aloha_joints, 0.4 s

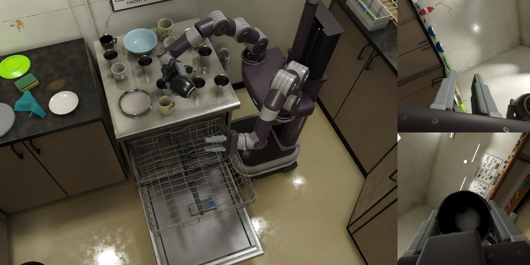R joints -11 42 -1 73 -70 -87 121, 550 120 1146, 0 96 29, 54 24 -80, 78. L joints 37 1 47 110 -41 -86 -107, 499 339 996, 97 -8 22, -23 -51 83, 28. Torso joints 522. Base. Camera 752 1006 2241, -16 -50 -85, -95 31 0
[0.650, 0.012, 0.817, 1.926, -0.714, -1.502, -1.872, 0.30, -0.191, 0.732, -0.021, 1.274, -1.229, -1.525, 2.116, 0.83, 0.522, 0.000, 0.000, 0.000]

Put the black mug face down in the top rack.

[0.605, 0.045, 0.880, 1.828, -0.808, -1.727, -2.054, 0.30, -0.310, 0.843, -0.008, 1.194, -0.947, -1.570, 2.128, 0.72, 0.522, 0.000, 0.000, 0.000]
